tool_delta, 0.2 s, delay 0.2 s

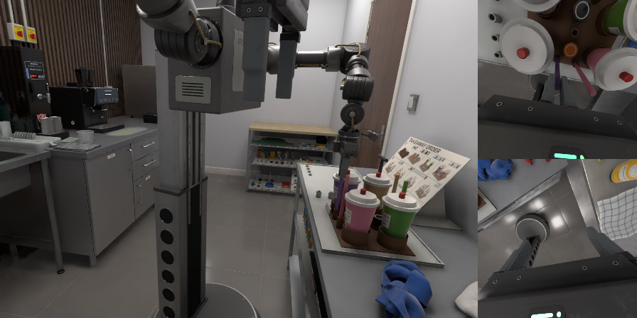R 39 2 320, 0 100 0, -40 0 -92, 110. L 374 277 858, 0 100 0, -15 0 -99, 11. Base. Camera 463, 1 27 96, 100 -5 0

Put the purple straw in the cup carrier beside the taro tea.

R500500500 L501499500500500500519 B500500500
